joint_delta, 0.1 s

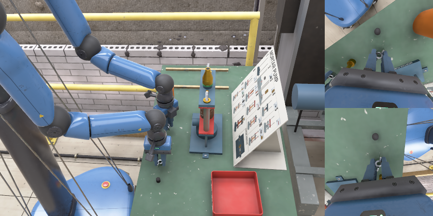R joints -16 4 75 0 -78 -69, 430 -115 37, 0 0 -100, -100 9 0, 18. L joints -21 11 65 0 -77 -26, 458 73 38, -1 0 -100, 73 68 -1, 19. Torso joints 818. Base. Camera 521 -893 1048, -6 73 -68, 100 1 -8

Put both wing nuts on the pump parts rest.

R500507462500530500491 L498509458497537501492 B500500500
